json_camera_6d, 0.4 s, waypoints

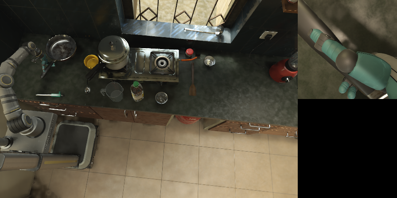R -723 -255 1437, 81 41 41, -50 14 85, 0, tips 93 28 54, 17 32 93, 4 31 87. Base. Camera 1402, 1 -30 -95
{"arm": {"position": [-0.723, -0.255, 1.437], "rotation": [-0.293, 0.899, -0.325, -0.503, 0.144, 0.852], "gripper": 0.000, "thumb": [0.093, 0.028, 0.054], "index": [0.017, 0.032, 0.093], "middle": [0.004, 0.031, 0.087]}, "base": [0.000, 0.000, 0.000]}

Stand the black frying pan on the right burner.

{"arm": {"position": [-0.663, -0.263, 1.345], "rotation": [-0.092, 0.942, -0.322, -0.520, 0.230, 0.823], "gripper": 0.000, "thumb": [0.088, 0.035, 0.057], "index": [0.017, 0.028, 0.091], "middle": [0.004, 0.026, 0.080]}, "base": [0.000, 0.000, 0.000]}
